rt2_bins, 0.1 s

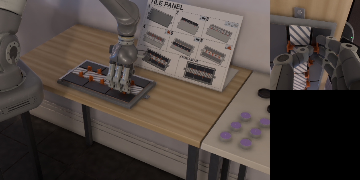R 487 -45 49, -17 -7 -98, -89 -43 18, 7, tips 0 -15 175, 30 11 177, 0 15 178, -30 10 177. Base. Camera -239 -1129 906, 49 67 -56, 80 -60 -2

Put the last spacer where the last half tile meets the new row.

0 128 128 128 128 128 128 255 128 126 129 128 128 128 128 130 129 128 128 128 128 128 128
